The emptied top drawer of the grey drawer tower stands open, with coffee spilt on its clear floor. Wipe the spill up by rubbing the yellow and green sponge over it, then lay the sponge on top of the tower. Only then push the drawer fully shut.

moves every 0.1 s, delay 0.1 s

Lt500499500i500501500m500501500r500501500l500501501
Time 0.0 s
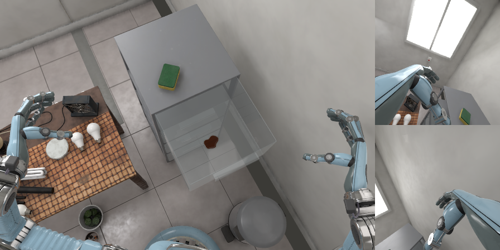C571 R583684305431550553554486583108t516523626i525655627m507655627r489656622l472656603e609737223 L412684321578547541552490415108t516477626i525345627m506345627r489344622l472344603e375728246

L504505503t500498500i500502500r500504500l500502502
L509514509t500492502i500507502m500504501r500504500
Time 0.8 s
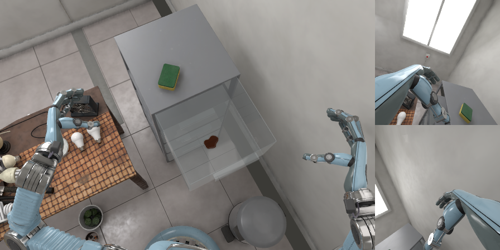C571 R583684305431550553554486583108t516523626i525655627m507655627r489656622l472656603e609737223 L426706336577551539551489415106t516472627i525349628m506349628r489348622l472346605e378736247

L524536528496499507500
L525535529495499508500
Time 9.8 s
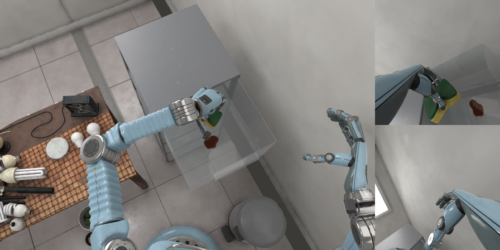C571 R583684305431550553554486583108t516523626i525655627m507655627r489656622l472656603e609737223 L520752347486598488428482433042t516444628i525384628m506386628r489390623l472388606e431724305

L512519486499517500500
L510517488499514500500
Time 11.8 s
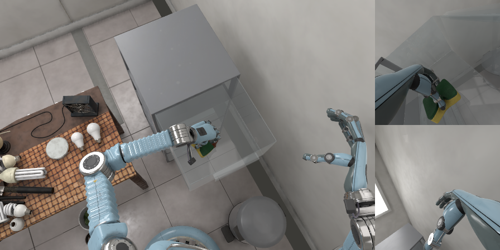C571 R583684305431550553554486583108t516523626i525655627m507655627r489656622l472656603e609737223 L514797331476596486416472454042t516444628i525384628m506386628r489390623l472388606e423743295

L497523498
L498522498
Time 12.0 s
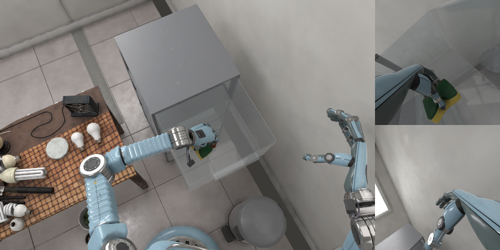C571 R583684305431550553554486583108t516523626i525655627m507655627r489656622l472656603e609737223 L514802331475596486416472454042t516444628i525384628m506386628r489390623l472388606e423745293

L499521499
L504512502
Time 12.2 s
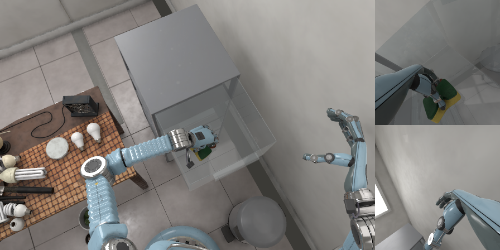C571 R583684305431550553554486583108t516523626i525655627m507655627r489656622l472656603e609737223 L513807331475596486416472454042t516444628i525384628m506386627r489390623l472388606e423748292

L510504504
L515501507501501499500
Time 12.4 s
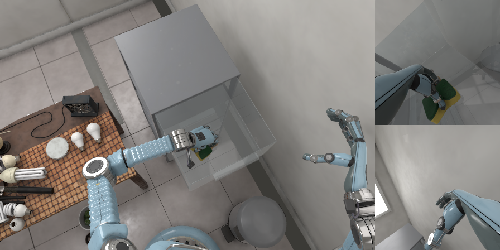C571 R583684305431550553554486583108t516523626i525655627m507655627r489656622l472656603e609737223 L515808331476596486416472454042t516444628i525384628m506386627r489390623l472388606e424748292

L518500509
L520500510501501498500
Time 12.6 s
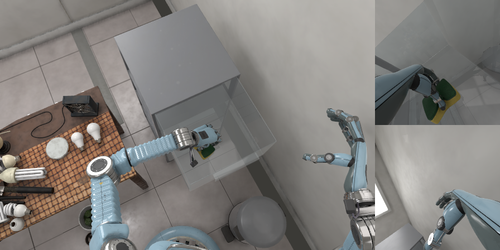C571 R583684305431550553554486583108t516523626i525655627m507655627r489656622l472656603e609737223 L519808334476596487415473454042t516444628i525385628m506386627r489390623l472388606e429749294

L522500510501501498500
L522500510501501498500
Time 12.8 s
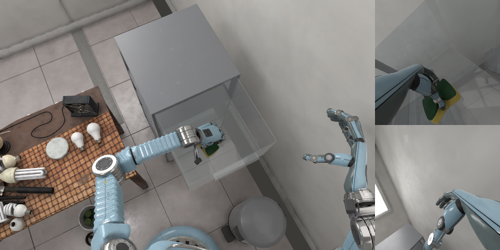C571 R583684305431550553554486583108t516523626i525655627m507655627r489656622l472656603e609737223 L523808335477597488415474455042t516444628i525385628m506386627r489390623l472388606e431749295

L522500510502501498500
L523500511502501497500
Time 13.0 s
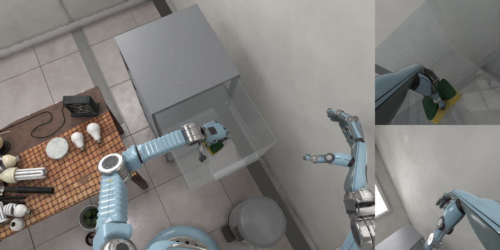C571 R583684305431550553554486583108t516523626i525655627m507655627r489656622l472656603e609737223 L529808338479597489414476456042t516444628i525385628m506386627r489390623l472388606e438749296

L520500510
L501501499
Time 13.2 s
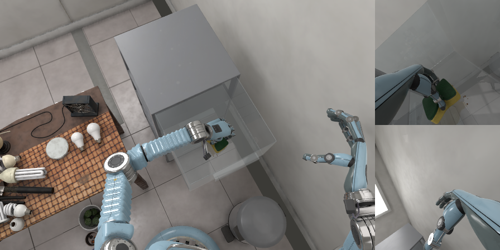C571 R583684305431550553554486583108t516523626i525655627m507655627r489656622l472656603e609737223 L534808341480597489413477456042t516444628i525385628m506386627r489390623l472388606e443749297

L481500488500500501500
L470501483499500503500
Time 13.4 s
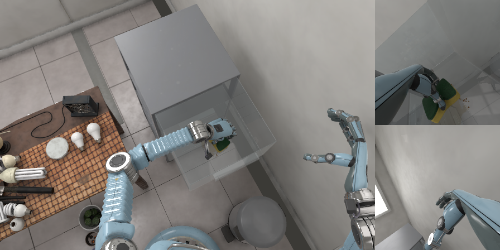C571 R584684305431550553554486583108t516523626i525655627m507655627r489656622l472656603e609737223 L531808338480597490413477456042t516444628i525384628m506386627r489390623l472388606e439749296

L469502481499501503500e469496494
R501500500 L471501477498504503500t500496500
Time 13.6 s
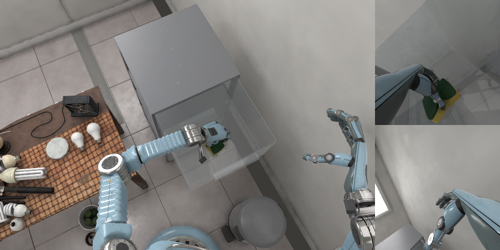C571 R583684305431550553554486583108t516523626i525655627m507655627r489656622l472656603e609737223 L524808334478597490413475457042t516444628i525384628m506386627r489390623l472388606e432749295

L476501473498507503500
L494502471498510502500
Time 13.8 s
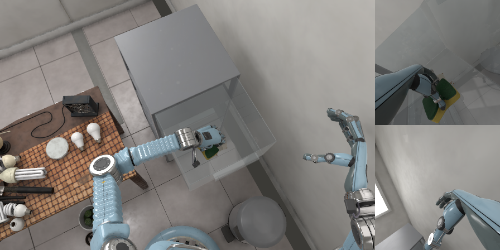C571 R584684305431550553554486583108t516523626i525655627m507655627r489656622l472656603e609737223 L519808329475596490412473461042t516444628i525384628m506386627r489390623l472388606e427748293

L514502475498511502500
R500500500 L528501491499507501500
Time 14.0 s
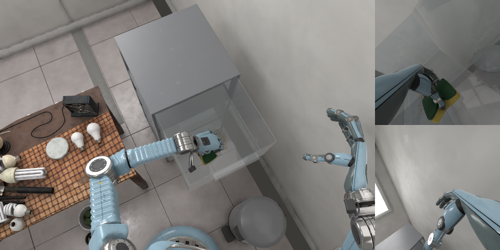C571 R583684305431550553554486583108t516523626i525655627m507655627r489656622l472656603e609737223 L520808325474596491410473467042t516444628i525384628m506386627r489390623l472388606e426748293

L535500508500502499500
L537500516500500498500
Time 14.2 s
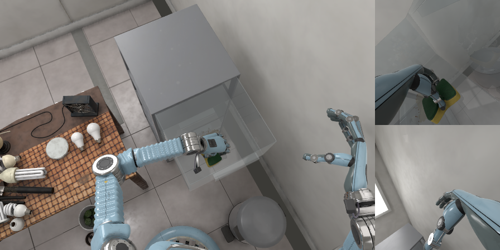C571 R583684305431550553554486583108t516523626i525655627m507655627r489656622l472656603e609737223 L529808325474596492409472471042t516444628i525385628m506386627r489390623l472388606e436749296

L537500518501500498500
L538500518501500498500
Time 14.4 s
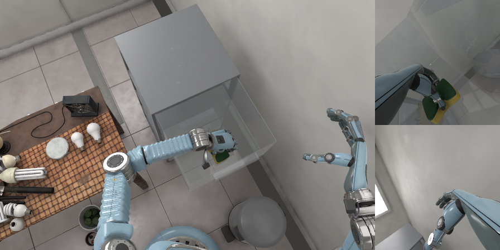C571 R583684305432550553554486583108t516523626i525655627m507655627r489656622l472656603e609737223 L537808329475596491408473471042t516444628i525385628m506386627r489390623l472388606e444748297

L534500519501500498500
L513500526502497498500
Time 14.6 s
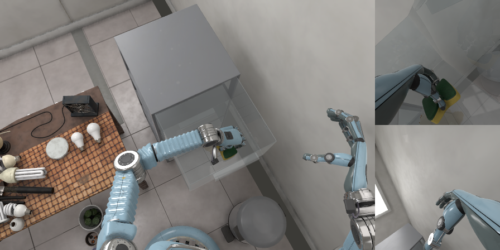C571 R583684305432550553554486583108t516523626i525655627m507655627r489656622l472656603e609737223 L545808333476597491408474471042t516444628i525385628m506386627r489390623l472388606e453748298

L492500534502493498500
R499499499 L481500538501492499500
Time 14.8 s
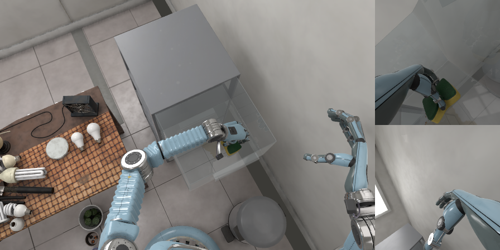C571 R584684305431550553554486583108t516523626i525655627m507655627r489656622l472656603e609737223 L545808340477597491409476466042t516444628i525384628m506386627r489390623l472388606e455747299

L480501537500492500500
L481501537501492500500
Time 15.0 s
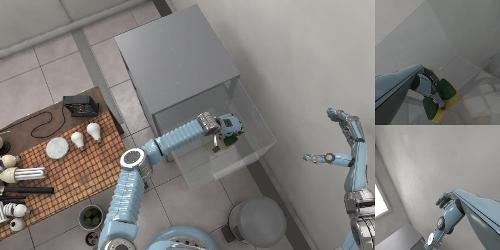C571 R584684305431550553554486583108t516523626i525655627m507655627r489656622l472656603e609737223 L541808347478597490411476462042t516444628i525384628m506386627r489390623l472388606e455746299

L480501533501493500500
R499500501 L473500515501495500500
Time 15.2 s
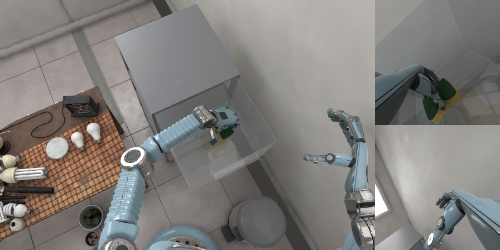C571 R584684305431550553554486583108t516523626i525655627m507655627r489656622l472656603e609737222 L536808356479597489413476456042t516444628i525384628m506386627r489390623l472388606e456744300

L467501496500497501500
L464501486
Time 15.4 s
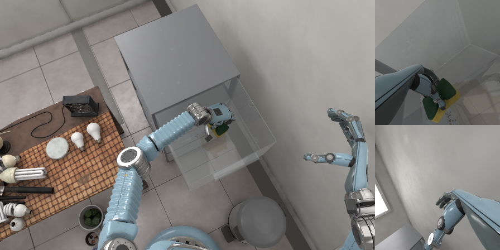C571 R584684305431550553554486583108t516523626i525655627m507655627r489656622l472656603e609737223 L531808357479597488414476454042t516444628i525384628m506386627r489390623l472388606e453744300

L464501484500499501500e457501494
L464501483499498501500
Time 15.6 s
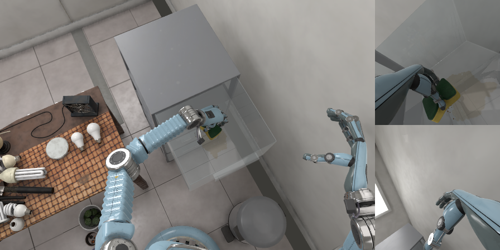C571 R583684305431550553554486583108t516523626i525655627m507655627r489656622l472656603e609737223 L521808353478597489415476453042t516444628i525384628m506386627r489390623l472388606e439745298

L464501483
L469501481498499502500
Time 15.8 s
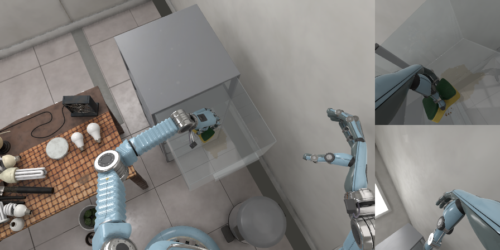C571 R584684305431550553554486583108t516523626i525655627m507655627r489656622l472656603e609737223 L513808350478597488416475452042t516444628i525384628m506386627r489390623l472388606e430745296

L478502478497498503500
L495502471498500502500
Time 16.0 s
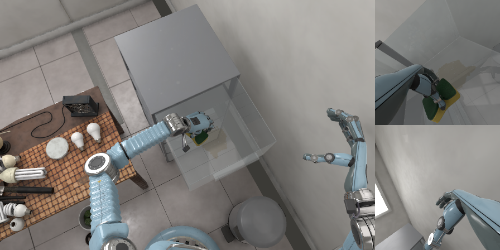C571 R583684305431550553554486583108t516523626i525655627m507655627r489656622l472656603e609737223 L508808345477596487417473451042t516444628i525384628m506386627r489390623l472388606e424745294

L510499466
L517487475499502501500
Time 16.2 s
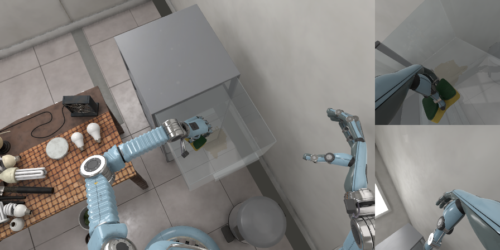C571 R583684305431550553554486583108t516523626i525655627m507655627r489656622l472656603e609737223 L509808340476596487417473451042t516444628i525384628m506386627r489390623l472388606e423745293

L519474490499503500500
L519463504
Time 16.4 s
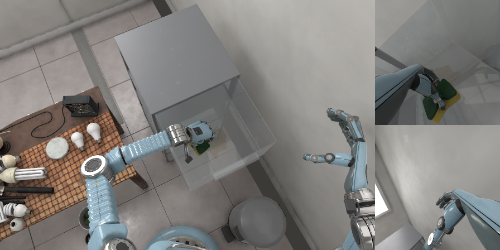C571 R584684305431550553554486583108t516523626i525655627m507655627r489656622l472656603e609737223 L514802336476596487416472453042t516444628i525384628m506386628r489390623l472389606e424745295

L518458511500501499500
L517457515501500498500
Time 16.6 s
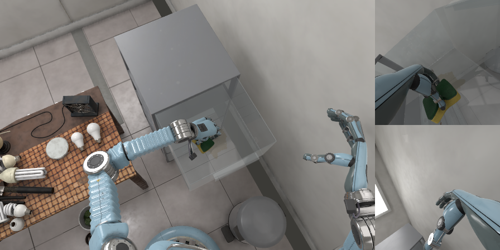C571 R584684305431550553554486583108t516523626i525655627m507655627r489656622l472656603e609737223 L517795338476596487416473454042t516444628i525384628m506386628r489390623l472389606e426743296

L516458516501500498500
L515457517501500498500
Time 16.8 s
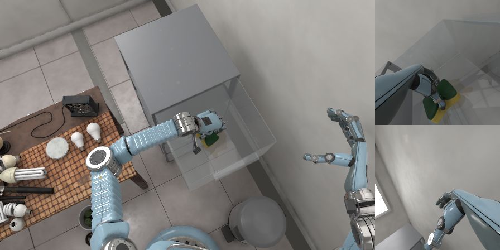C571 R584684305431550553554486583108t516523626i525655627m507655627r489656622l472656603e609737223 L521784342478597488415474453042t516444628i525384628m506386628r489390623l472389606e431737301

L515457517501500497500
L515459517502500497500
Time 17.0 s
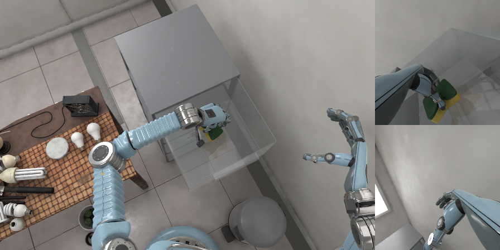C571 R584684305431550553554486583108t516523626i525655627m507655627r489656622l472656603e609737223 L525774346480597488415477453042t516444628i525384628m506386628r489390623l472389606e435733303

L514463515
L511471512501500499500
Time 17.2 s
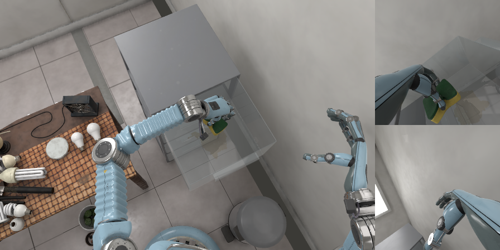C571 R583684305431550553554486583108t516523626i525655627m507655627r489656622l472656603e609737223 L528766350481598489414478453042t516444628i525384628m506386628r489390623l472389606e439729305

L507479508501500499500
L503489504
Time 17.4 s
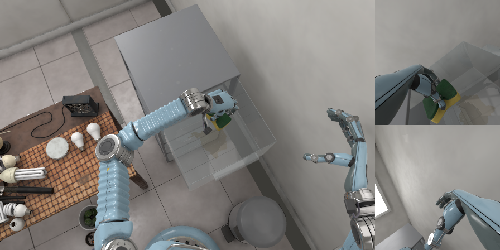C571 R584684305431550553554486583108t516523626i525655627m507655627r489656622l472656603e609737223 L530761352481598490414479453042t516444628i525384628m506386628r489390623l472389606e441726306

hold
hold
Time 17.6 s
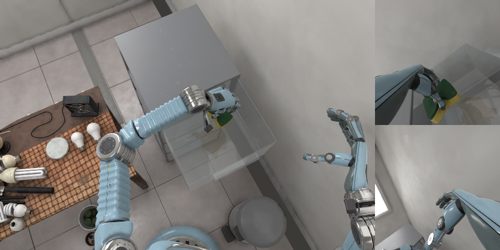C571 R584684305431550553554486583108t516523626i525655627m507655627r489656622l472656603e609737223 L530760352482598490414479453042t516444628i525384628m506386628r489390623l472389606e442726307

hold
hold
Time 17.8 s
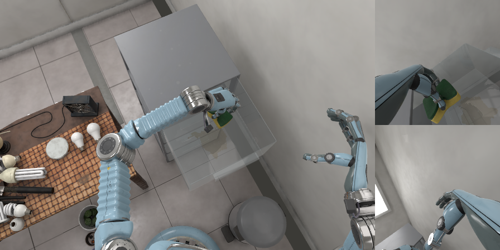C571 R584684305431550553554486583108t516523626i525655627m507655627r489656622l472656603e609737223 L530760352482598490414479453042t516444628i525384628m506386628r489390623l472389606e442726307

R496510495501498497500 L498487503500499499500
R493522491502497493500 L496474507500498499500
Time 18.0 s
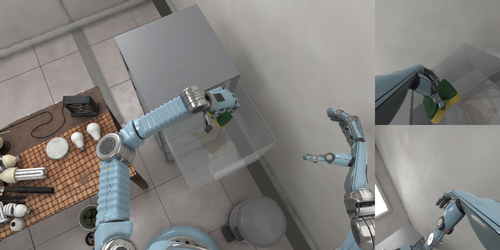C571 R583686304432551552553484584108t516523626i525655627m507655627r489656622l472656603e609739222 L530758353482598490414480452042t516444628i525384628m506386628r489390623l472389606e442725307

R490533487503495490500 L491464513501496500500e500477505
R487542484503493487500 L486461520501495500500
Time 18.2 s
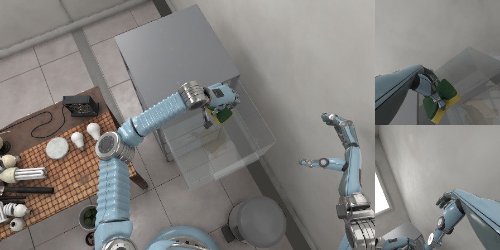C571 R581693301434555552548478585108t516523626i525655627m507655627r489656622l472656603e607746217 L528751355483598490416480450042t516444628i525384628m506386628r489390623l472389606e442720308

R485546483503493486500 L478469528500495499500
R485547483503493486500 L470481535500495499500
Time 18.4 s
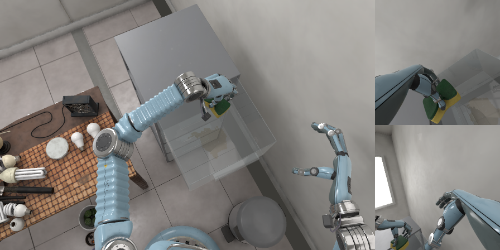C571 R578703298438560550541471586108t516523626i525655627m507655627r489656622l472656603e603755209 L524744361484598489418480447042t516444628i525384628m506386628r489390623l472389606e441716308

R485547482503492486500 L466492538501495499500
R485547482503492486500e469534460 L465498539501495499500
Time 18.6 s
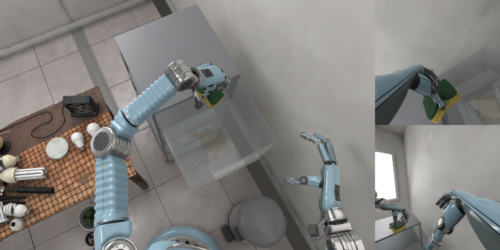C571 R575714294442566548533465588108t516523626i525655627m507655627r489656622l472656603e597763200 L517742370485598489420481444042t516444628i525384628m506386628r489390623l472389606e440714308

R485547482503492486500e466530459 L466500538501495500500
R485547483503492486500 L468500536502496500500
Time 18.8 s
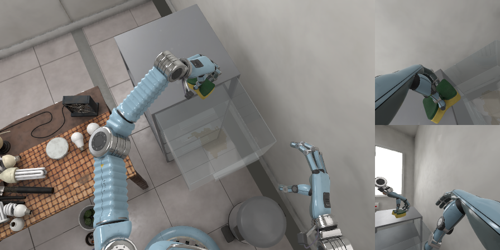C571 R572725290447571547524459588108t516523626i525655627m507655627r489656622l472656603e589770191 L509742378486598488422481441042t516444628i525384628m506386628r489390623l472389606e440712309

R485548483503492485500 L474504529502497500500
R486548484503492485500 L481509521501497500500
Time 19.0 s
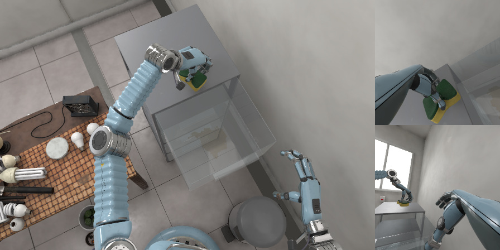C571 R569736286453575546513455588108t516523626i525655627m507655627r489656622l472656603e581774181 L503742385486598488423482439042t516444628i525384628m506386628r489390623l472389606e442711309

R486549485503492485500 L487516515501498500500
R486550487503492485500e470504466 L492521510
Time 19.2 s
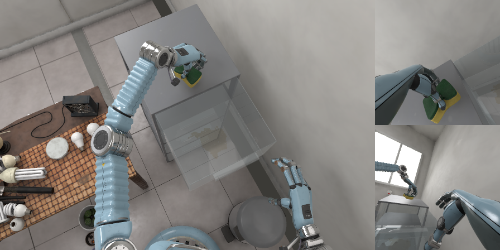C571 R566747283459579545503451587108t516523626i525655627m507655627r489656622l472656603e574776171 L500746389487598488424483438042t516444628i525384628m506386628r489390623l472389606e443711309

R487550490503492485500e474502473 L496523505501499500500
R488550492502492484500e480499478 L499521502
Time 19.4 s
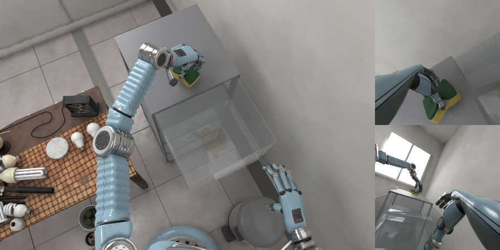C571 R563758280466582545492449586108t516523626i525655627m507655627r489656622l472656603e568776165 L499751390487599489424483437042t516444628i525384628m506386628r489390623l472389606e443714309

R490550496502492484500e487498486 L500513500t500501500i500497500m500495500r500494501l500493502
R492547500501492485500e492500494 Lt500510500i500486500m500484500r500483501l500480502
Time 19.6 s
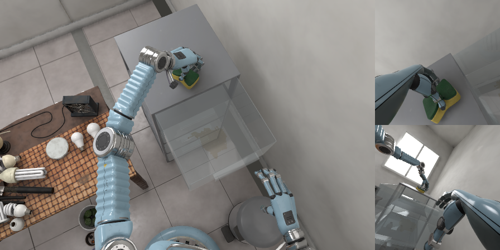C571 R561770279473585545481449584108t516523626i525655627m507655627r489656622l472656603e564776162 L499754390487599489424483437044t516445628i525383628m506384628r489388623l472387607e442716309

R495538504501494487500 Lt500516500i500479500m500480501r500479501l500472500
R497526505500496490500 Lt500514499i500482499m500481499r500482500l501479498
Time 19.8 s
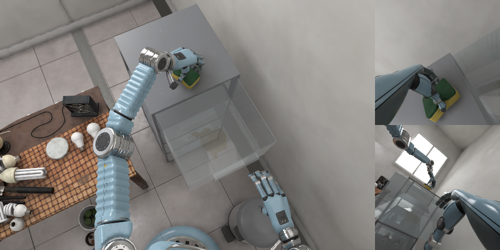C571 R560779280480587545471451582108t516523626i525655627m507655627r489656622l472656603e563776161 L499754390487599489424483437066t516453628i525370628m506371628r489374624l472368608e442716308

R499513503500497495500 Lt500511499i500489499m500490499r500486498
Lt500504499i500497499r500492498
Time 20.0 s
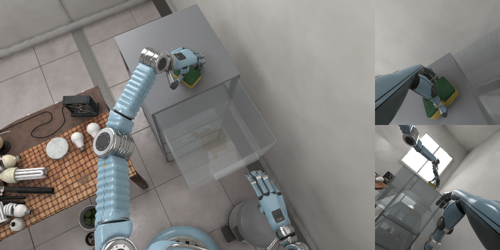C571 R560782281482588545467452581108t516523626i525655627m507655627r489656622l472656603e563777162 L499754390487599489424483437083t516461627i525361627m506361627r489364624l473359607e442716308

Lt500501500
Lt500499500i500501500
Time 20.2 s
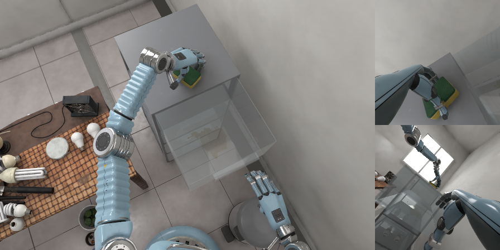C571 R560782281482588545467452581108t516523626i525655627m507655627r489656622l472656603e563776162 L499754390487599489424483437085t516462627i525360627m506361627r489361622l473358607e442716308

Ll500499500
hold
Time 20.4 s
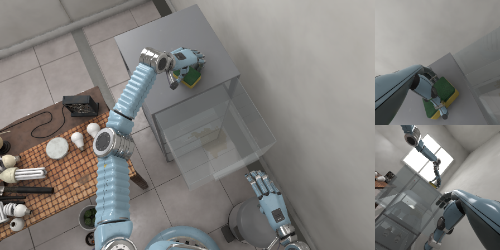C571 R560782281482588544467452581108t516523626i525655627m507655627r489656622l472656603e563776162 L499754390487599489424483437084t516461627i525361627m506361627r489360622l473358606e442716308

hold
R495500509 L499489500
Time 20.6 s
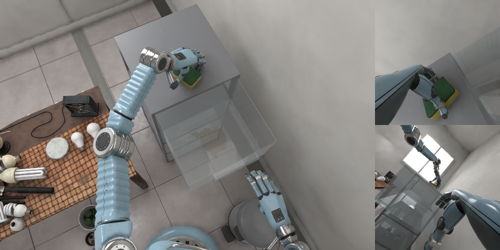C571 R560782281482588544467452581108t516523626i525655627m507655627r489656622l472656603e564776162 L499754390487599489424483437084t516461627i525361627m506361627r489360622l473357606e442716309

R491500518 L499476499
R489499523 L497466495502500498500
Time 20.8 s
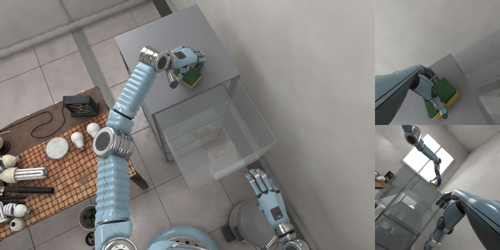C571 R559782284482588544467452581108t516523626i525655627m507655627r489656622l472656603e564777164 L499751390487599489424483437084t516461627i525361627m506361627r489360622l473357606e442715309

R486499526 L494461489504499495500
R483499533 L489467481507498492500
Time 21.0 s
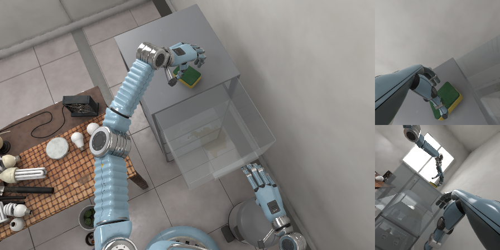C571 R555782291482588544467452582108t516523626i525655627m506654628r489656622l472656603e564780171 L498740388490599493424488436084t516461627i525361627m506361627r489360622l473357606e437712308

R481499539 L486476475509498489500e445513482
R479499541 L484481473510498488500e444512477
